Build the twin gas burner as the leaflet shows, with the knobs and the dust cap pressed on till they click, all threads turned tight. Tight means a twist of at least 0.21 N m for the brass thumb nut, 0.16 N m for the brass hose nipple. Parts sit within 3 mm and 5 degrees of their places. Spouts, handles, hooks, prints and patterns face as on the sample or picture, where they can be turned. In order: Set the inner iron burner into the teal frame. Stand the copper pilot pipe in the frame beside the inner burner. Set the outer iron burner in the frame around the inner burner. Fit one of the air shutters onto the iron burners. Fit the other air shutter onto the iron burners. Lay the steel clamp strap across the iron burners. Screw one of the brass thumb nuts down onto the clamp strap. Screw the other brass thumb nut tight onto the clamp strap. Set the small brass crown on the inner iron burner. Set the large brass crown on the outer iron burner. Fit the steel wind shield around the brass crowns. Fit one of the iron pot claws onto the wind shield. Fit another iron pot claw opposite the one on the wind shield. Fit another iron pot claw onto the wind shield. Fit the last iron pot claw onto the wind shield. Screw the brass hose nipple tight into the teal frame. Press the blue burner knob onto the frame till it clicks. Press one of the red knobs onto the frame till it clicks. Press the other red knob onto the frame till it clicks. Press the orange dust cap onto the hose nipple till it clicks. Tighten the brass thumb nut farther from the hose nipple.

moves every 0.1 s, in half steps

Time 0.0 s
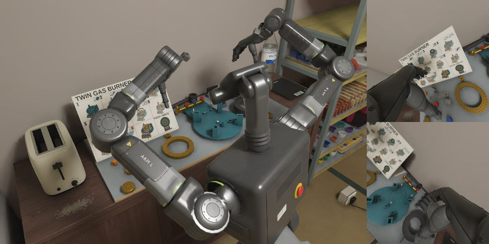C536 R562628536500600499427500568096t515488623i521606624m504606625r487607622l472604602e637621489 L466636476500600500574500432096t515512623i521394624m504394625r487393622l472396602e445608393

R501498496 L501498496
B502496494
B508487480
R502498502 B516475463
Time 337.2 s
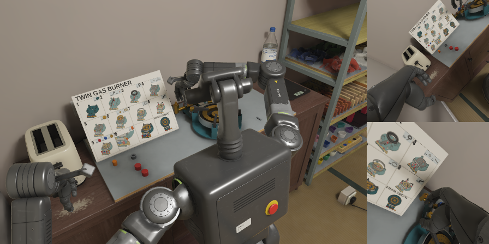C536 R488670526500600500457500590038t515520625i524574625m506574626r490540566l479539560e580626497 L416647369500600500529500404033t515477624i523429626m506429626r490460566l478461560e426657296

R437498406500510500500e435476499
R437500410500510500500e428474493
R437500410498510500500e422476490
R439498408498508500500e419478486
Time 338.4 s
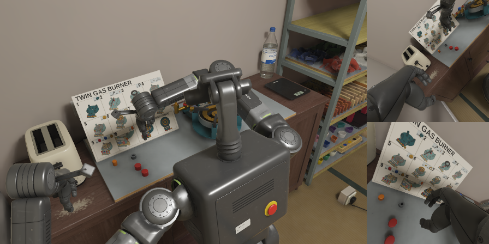C536 R449671469500600500476500597038t515520625i524574625m506574626r490540566l479539560e528617481 L416647369500600500529500404033t515477624i523429626m506429626r490460566l478461560e425657296

R448548424500508500500
R463574445e436558471
R478588466500502502500e453584490
R491578484500502502500e473580501
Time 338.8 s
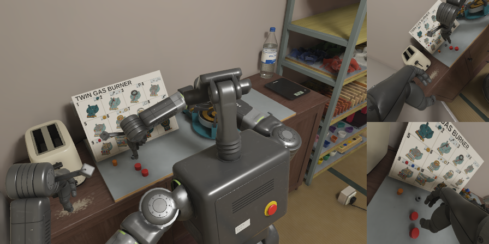C536 R441687458500600500479500598038t515520625i524574625m506574626r490540566l479539560e515627475 L416647369500600500529500404033t515477624i523429626m506429626r490460566l478461560e425657296

R497556493e486556502
R500528500
R502508500
hold
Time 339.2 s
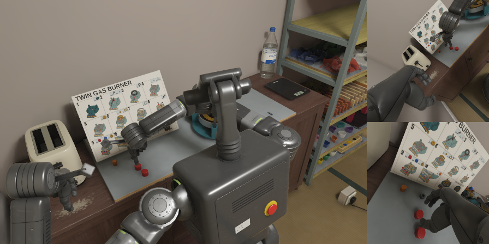C536 R441692458500600501480499598038t515520625i524574625m506574626r490540566l479539560e513635475 L416647369500600500529500404033t515477624i523429626m506429626r490460566l478461560e425657296

hold
hold
R502512500
R502524500498500500500e496528501
R502534500e494544501
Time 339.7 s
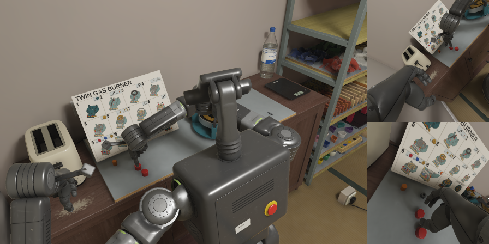C536 R441695458500600500479500598038t515520625i524574625m506574626r490540566l479539560e513637476 L416647369500600500529500404033t515477624i523429626m506429626r490460566l478461560e425657296

R502534500t500504500i500497500m500497500e496542501
R502532500t500506500i500492500m500494500e496534499
R502528500t500506500i500495500e496530497
R502516500t500505500i500495500m500494500e496526497
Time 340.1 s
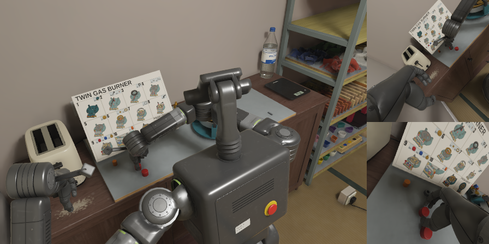C536 R441702458500600500479500598027t515525625i524568625m506569626r490540566l479539560e513645476 L416647369500600500529500404033t515477624i523429626m506429626r490460566l478461560e425657296

Rt500505500i500496500m500495500e496520497
R502500500t500504499i500497500m500498499l500500499
Rt501510497i499496499m500496498r500500498l500500498
Rt502515495i499493498m500494497r500500497l501500497
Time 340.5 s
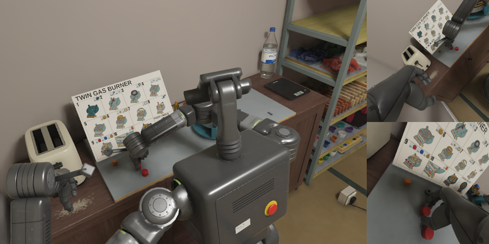C536 R441703458500600500479500598022t515529624i524565626m506566625r490540565l478539559e513647476 L416647369500600500529500404033t515477624i523429626m506429626r490460566l478461560e425657296

R502496500r500500497
R502484500t501514496i499492497m500492497r500500497l501501497
R502470500r500500497
R502462500r500500497l500500498e498470498
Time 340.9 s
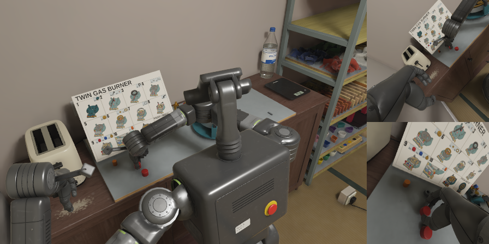C536 R441700458500600500479500598020t515530624i524565625m506565625r490540561l479540555e513646476 L416647369500600500529500404033t515477624i523429626m506429626r490460566l478461560e425657296

R502464500i499492498r500500497l500500498e497468495
R502476500
Rr500501497l500501498
hold
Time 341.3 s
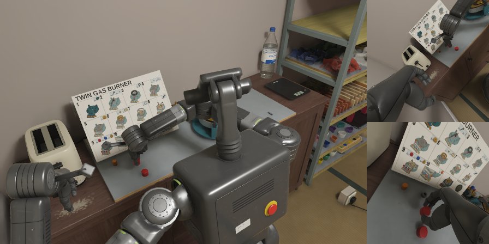C536 R441695457500600500479500598020t515530624i524565625m506565625r490540558l479540553e513642476 L416647369500600500529500404033t515477624i523429626m506429626r490460566l478461560e425657296

R502498502
Rr499501499l500501499
hold
R502494500
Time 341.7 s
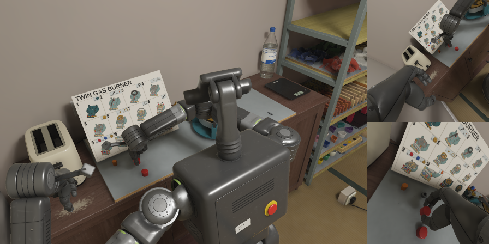C536 R441695458500600500479500598020t515530624i524565625m506565625r490541557l478541552e513642476 L416647369500600500529500404033t515477624i523429626m506429626r490460566l478461560e425657296

R504478503m500493498r500502499
R510460512
R532454538500496500500
R553460566500492500500
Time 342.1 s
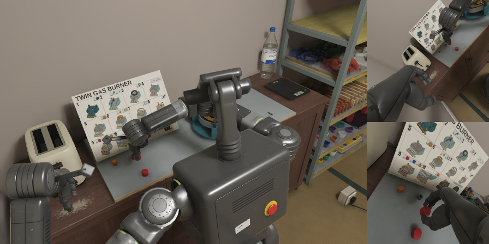C536 R443689461500600500479500598020t515530624i524565625m506565625r490543556l478541551e516639479 L416647369500600500529500404033t515477624i523429626m506429626r490460566l478461560e425657296

R568472585500488500500e585482562
R574482590500488500500e595484559
R574486590500490500500e600490554
R574486590500490500500e602496546
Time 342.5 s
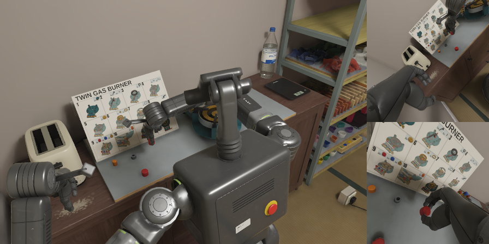C536 R458685479500600500471500596020t515530624i524565625m506565625r490543556l478541551e536636492 L416647369500600500529500404033t515477624i523429626m506429626r490460566l478461560e425657296

R574486590500488500500e605498539
R572486590500488500500e604500530
R573486592500490500500e604502522
R574486590500490500500e599506515
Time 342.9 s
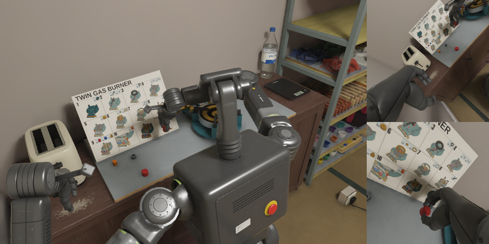C536 R472682498500600499463500593020t515530624i524565625m506565625r490543556l478541551e558636499 L416647369500600500529500404033t515477624i523429626m506429626r490460566l478461560e426657296

R573486592502490500500e598506509
R569488593500490500500e587508503
R560486598500490500500e578502497
R553488603500490500500
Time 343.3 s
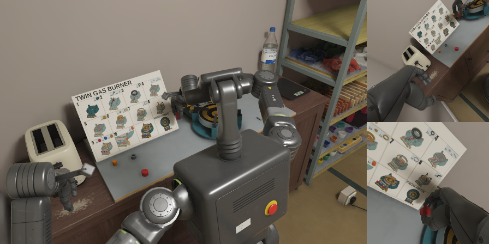C536 R486680517500600499456501590020t515530624i524565625m506565625r490543556l478541551e576637500 L416647369500600500529500404033t515477624i523429626m506429626r490460566l478461560e426657296

R540490609502490500500
R529490613502492500500
R516492615500492500500
R508494615500494500500
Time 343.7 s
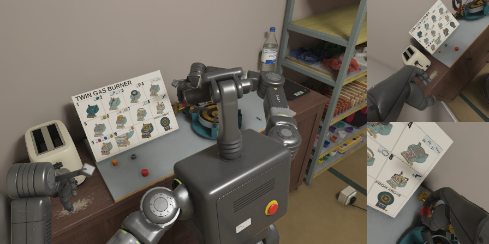C536 R492678540500600499451501587020t515530624i524565625m506565625r490543556l478541551e581639500 L416647369500600500529500404033t515477624i523429626m506429626r490460566l478461560e426657296

R503504612502494500500
R500514602502494500500e457508505
R500530567e469512503
R501538531e486516502
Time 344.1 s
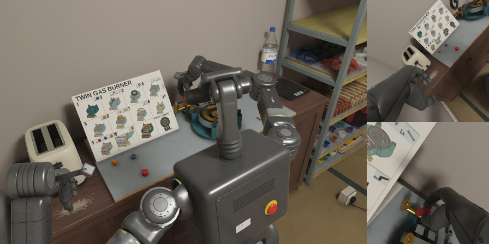C536 R492681560500600499447501585020t515530624i524565625m506565625r490543556l478541551e573641500 L416647369500600500529500404033t515477624i523429626m506429626r490460566l478461560e426657296

R501528506
hold
R500500498
hold
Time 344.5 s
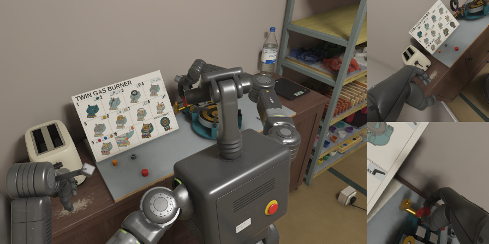C536 R492685561500600500448500585020t515530624i524565625m506565625r490543556l478541551e573643500 L416647369500600500529500404033t515477624i523429626m506429626r490460566l478461560e426657296

hold
hold
hold
R500498498
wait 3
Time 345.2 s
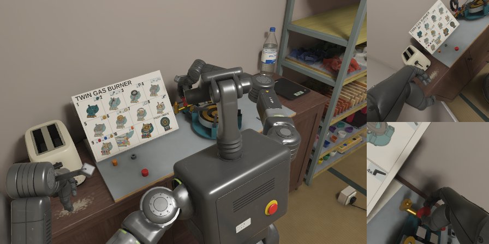C536 R492685561500600500448500585020t515530624i524565625m506565625r490543556l478541551e573643500 L416647369500600500529500404033t515477624i523429626m506429626r490460566l478461560e426657296

R500506498
R500516498
R502522498
R502520500
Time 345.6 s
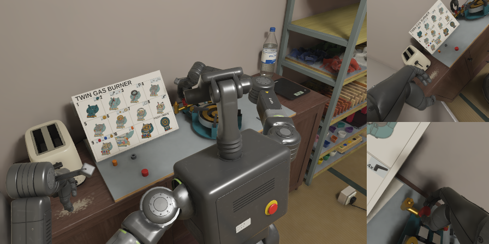C536 R492688561500600500448500585020t515530624i524565625m506565625r490543556l478541551e573644500 L416647369500600500529500404033t515477624i523429626m506429626r490460566l478461560e426657296

R502514500
hold
hold
Rt502511498i499494499m500494498
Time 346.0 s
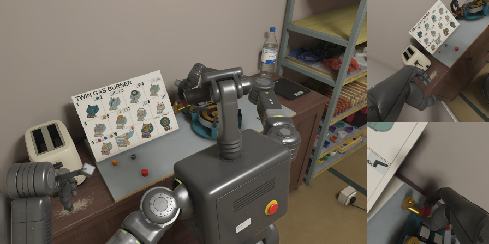C536 R492690561500600500448500585020t515529624i524565625m506565625r490543556l478541551e573645500 L416647369500600500529500404033t515477624i523429626m506429626r490460566l478461560e426657296

R502498498500502500500t501504499i500498499m500498499
R500498500t500499500i500501500m500501500
R500498502i500501500m500501500
R500490502t500499500i500502500m500502500
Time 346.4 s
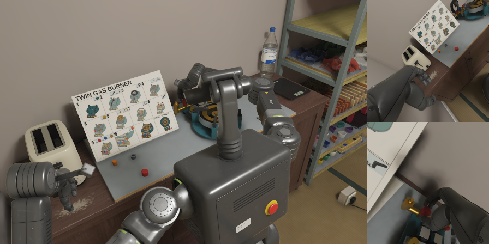C536 R492689561500600500448500586024t515527624i524566625m506566625r490543556l478541551e572645500 L416647369500600500529500404033t515477624i523429626m506429626r490460566l478461560e426657296

R502480500500498500500t500498500i500503500m500503500
R502474500t500497500i500504500m500504500
R502476498t500503500i500497500m500497500r500497510l501498508
Rt501505500m500495500
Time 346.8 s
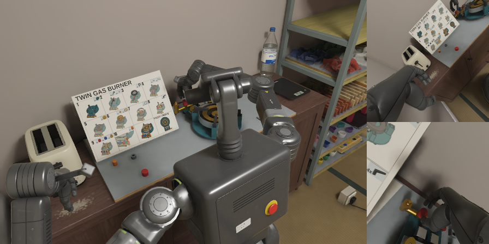C536 R491685561500600500448500585025t515527624i524567625m507567625r490541561l479540556e572643500 L416647369500600500529500404033t515477624i523429626m506429626r490460566l478461560e426657296

Ri499495500m500495500
R502498500500502500500t500504500i499495500m500495500
Rt500504500i500496500m500495500
Ri500495500m500495500
